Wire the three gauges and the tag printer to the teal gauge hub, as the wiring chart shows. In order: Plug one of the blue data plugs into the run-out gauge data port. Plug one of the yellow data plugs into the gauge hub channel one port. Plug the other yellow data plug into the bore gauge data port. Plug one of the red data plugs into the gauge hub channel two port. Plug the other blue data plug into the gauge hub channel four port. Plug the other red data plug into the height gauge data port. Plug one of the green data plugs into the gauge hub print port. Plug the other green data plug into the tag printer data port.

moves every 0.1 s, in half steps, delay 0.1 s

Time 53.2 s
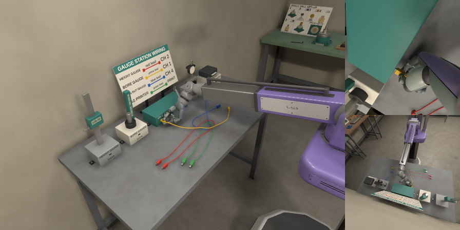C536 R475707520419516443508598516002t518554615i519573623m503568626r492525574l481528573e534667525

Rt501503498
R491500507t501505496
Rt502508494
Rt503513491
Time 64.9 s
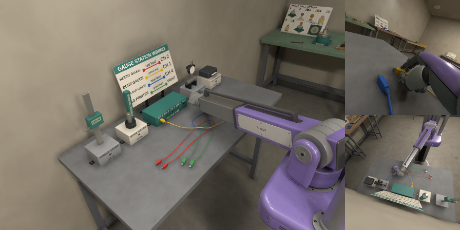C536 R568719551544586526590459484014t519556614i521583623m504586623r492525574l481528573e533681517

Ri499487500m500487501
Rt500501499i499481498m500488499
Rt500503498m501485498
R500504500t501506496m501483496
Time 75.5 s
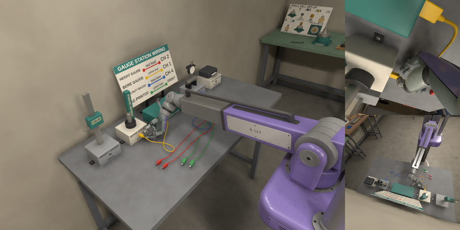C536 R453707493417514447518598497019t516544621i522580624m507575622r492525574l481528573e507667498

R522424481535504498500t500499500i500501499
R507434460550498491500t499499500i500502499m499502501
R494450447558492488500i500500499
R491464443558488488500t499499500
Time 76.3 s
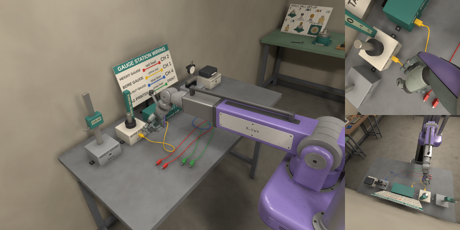C536 R454690476425555463524575562023t515542621i521580623m504580623r492525574l481528573e508642462

R483498425554476493500
R485502422554472493500
R483506421553470494500
R483508421551468496500
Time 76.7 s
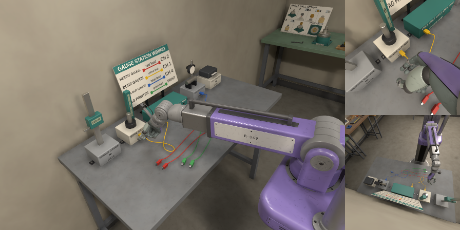C536 R451691460435571474512544589023t515542621i521580623m504580623r492525574l481528573e505642438

R482512423548466497500
R484514423548464497500
R485514426548462497500
R486516429546462496500
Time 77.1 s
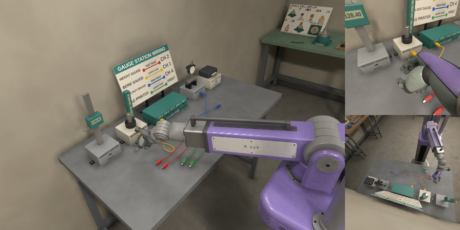C536 R447694444442580486489509599023t515542621i521580623m504580623r492525574l481528573e506648418

R487518433544460497500
R488520436544458497500
R490520441542458497500
R491522445542460497500
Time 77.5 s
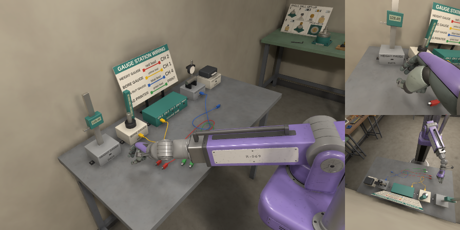C536 R444698431447584497461478590023t515542621i521580623m504580623r492525574l481528573e508656405

R490524452536464496500
R493526457527468495500
R495528468517476496500
R498528478510486495500
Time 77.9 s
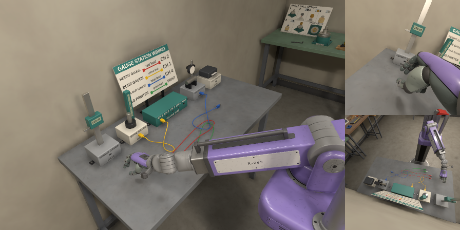C536 R442703421449586505440461570023t515542621i521580623m504580623r492525574l481528573e510664398

R500518489503494497500
R501506496
hold
hold
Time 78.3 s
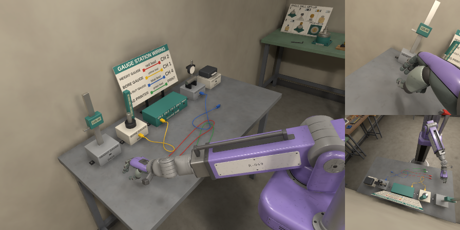C536 R442707419450587505436460566023t515542621i521580623m504580623r492525574l481528573e510667397

B500499500
B499493500
B496482500
B494468500
B492456500
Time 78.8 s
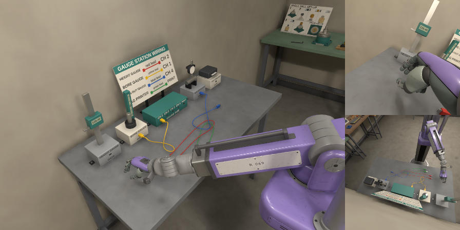C536 R444707421451587505436460566023t515542621i521580623m504580623r492525574l481528573e513667399

B490447500
B488441499
B488437499
B488435500
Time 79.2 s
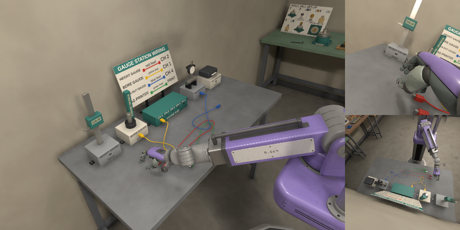C536 R461707435450587505437460566023t515542621i521580623m504580623r492525574l481528573e529667413

B489439500
B490445500
B491455500
B493465500
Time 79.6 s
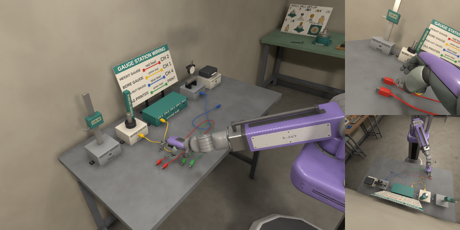C536 R482707451450587505437460566023t515542621i521580623m504580623r492525574l481528573e549667429

B496478500
B498490500
hold
hold
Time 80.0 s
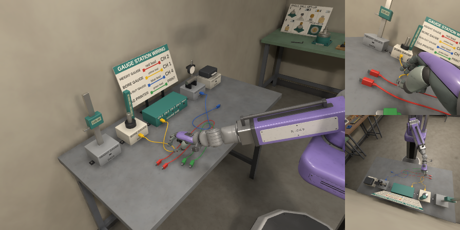C536 R490707458450587505437460566023t515542621i521580623m504580623r492525574l481528573e558667436

hold
hold
R502496501
R501484492
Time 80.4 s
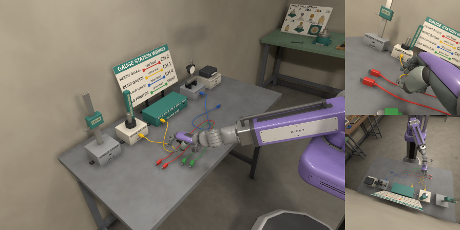C536 R490707457451587505437460566023t515542621i521580623m504580623r492525574l481528573e558667435

R499474480
R493474461
R491486445
R490510447501498503500
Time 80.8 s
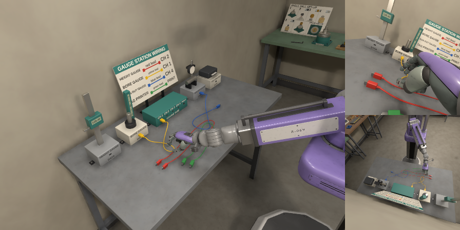C536 R489703453451587505437460566023t515542621i521580623m504580623r492525574l481528573e557664432

R492530459
R495534474
R497526486
R500514496
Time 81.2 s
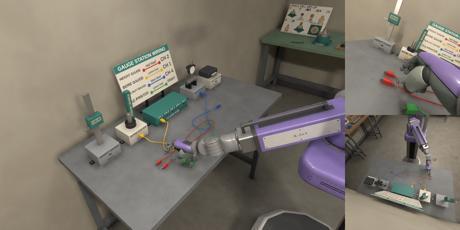C536 R487708444450586505437459566023t515542621i521580623m504580623r492525574l481528573e556668425

R503506499
hold
R502498501
Rt503512494i500505501m500508500
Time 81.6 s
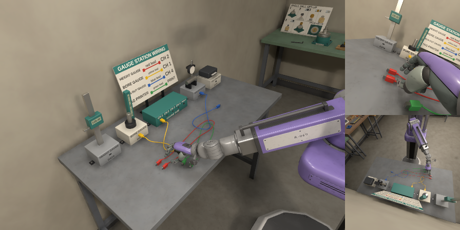C536 R487710443450586505437459566023t515542621i521580623m504580623r492525574l481528573e555670424

Rt503514493
hold
Rt501505497
hold
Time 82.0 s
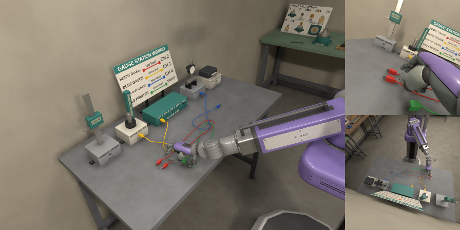C536 R486710443450586505437459566016t518555615i522585623m504587623r492525574l481528573e555670424

Ri499501500
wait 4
R493510491
R484524481
R485534484499500497500
R492536493
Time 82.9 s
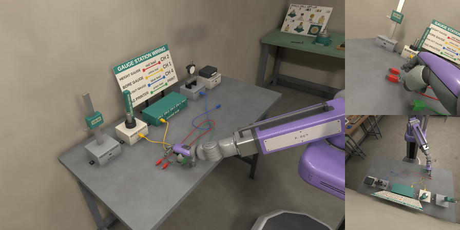C536 R485712441450586505436459566016t519556614i521586623m504588623r492525574l481528573e553672423

R501530498500500500500
R502522501
R502510501
R502504501
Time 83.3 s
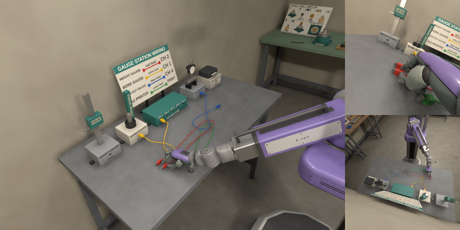C536 R484719440450587505436460566016t519556614i521586623m504588623r492525574l481528573e552677422

hold
hold
Ri501499500m500494500
Ri501486500m500486501
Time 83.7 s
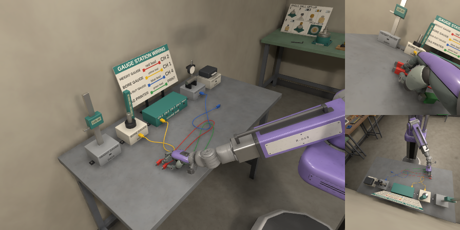C536 R484719440450587505436460566016t519556614i521586623m504587623r492525574l481528573e552678422

Ri500485500
Ri500485499m500487500
Ri499480497m500486499
Rt501504497i499479496m500485498
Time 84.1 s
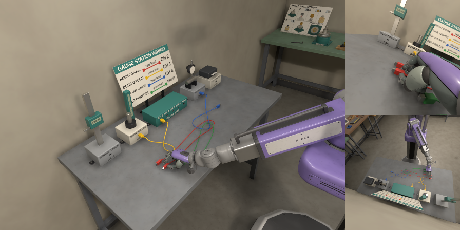C536 R484719440450586505436459566006t518554615i522575623m504575624r492525574l481528573e552678422

Rt502507495i499481496m499484497
Rt503512492m499485496
Rt504517490i499484497
Rt505521487i498485497
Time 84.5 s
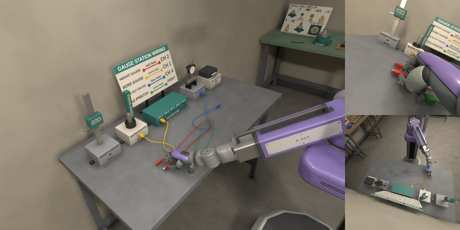C536 R484718440450586505436459565004t518551616i521571623m503571625r492525574l481528573e552678422

hold
hold
hold
R503480503499500502500
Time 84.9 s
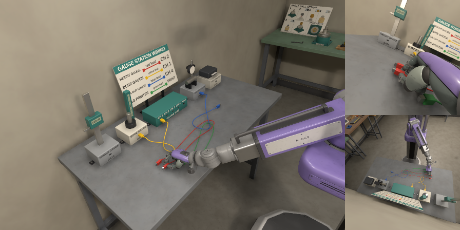C536 R484718440450586505436459565003t518554615i520574623m503571625r492525574l481528573e552678422

R502452505499502504500
R506418519494508511500t499503498
R509396533485518516500t496505496
R511392549473530515500t495508494i501483497m501491498
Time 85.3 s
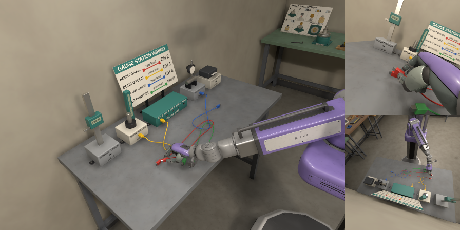C536 R484707443446584505441457568001t520551616i519572623m502563623r492525574l481528573e553671422

R512400558463538514500t495515490i501488498m501492498
R514414565457540512500t496520487i500491499
R516426570453540510500t497525484i500492499
R517438575452538508500
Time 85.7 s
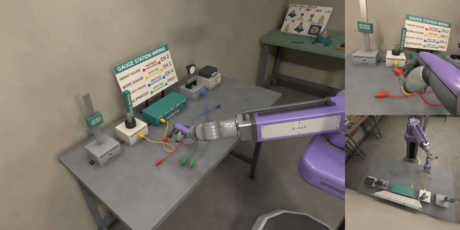C536 R486687454439579498465475590002t517552615i519572623m502565625r492525574l481528573e554654428

R520446578451538505500
R520458582449536504500
R520468582447534504500
R521482585445530503500
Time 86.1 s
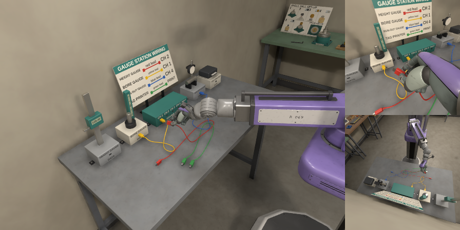C536 R490677470434574487491509599002t517554615i519575623m501567625r492525574l481528573e553640441

R521494585446528501500
R521508585444526500500
R522518583442522500500
R521530581442520500500
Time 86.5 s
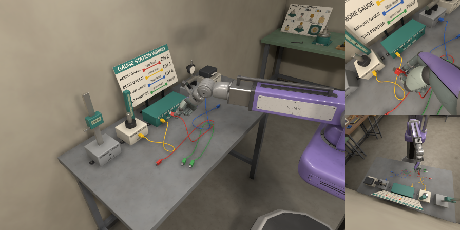C536 R493677487429565472509548587002t517554615i519575623m501567625r492525574l481528573e552633462

R519538580442518502500
R517548575439516503500
R514554571440512505500
R511562568440510507500
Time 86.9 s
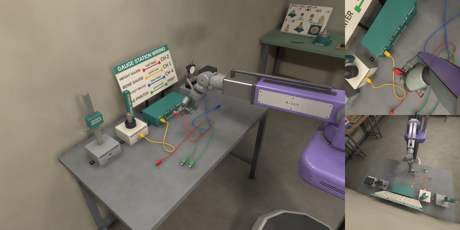C536 R496685502424548456517580558002t517554615i519575623m501567625r492525574l481528573e552637488

R508566565441510508500
R502570563450508507500
R496568556462506505500
R488554543478504502500
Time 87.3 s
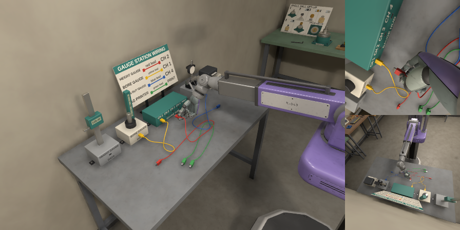C536 R497698515419525447515596523002t517554615i519575623m501567625r492525574l481528573e553653513

R487536529489502500500
R492516514
hold
R502498501501500498500
